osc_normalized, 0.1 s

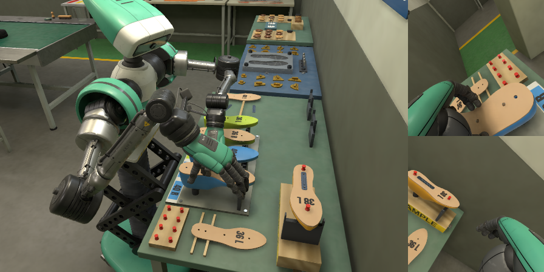R 429 -430 332, 0 0 -100, 100 0 0, 96, tips 15 -12 123, 21 106 124, 4 106 125, -13 107 122, -28 104 102. L 345 -155 139, 1 -1 -100, -3 100 -1, 43, tips 14 -19 124, 23 -75 125, 7 -77 125, -10 -41 61, -21 -40 54. Base. Camera 530 -924 802, -20 80 -56, 97 23 -3

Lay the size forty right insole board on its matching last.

[0.000, 0.000, 0.000, 0.000, 0.000, 0.000, -1.00, 0.000, 0.000, 0.000, 0.000, 0.000, 0.000, 0.000, 0.000, 0.000, 0.000, 0.000, 0.000, 0.000, 0.000, 0.000, -0.003, -0.004, 0.045, 0.000, 0.000, 0.000, -0.27, -0.001, 0.010, -0.001, 0.000, 0.000, 0.000, 0.000, 0.000, 0.000, 0.000, 0.000, 0.000, 0.000, 0.000, 0.000, 0.000, 0.000, 0.000]
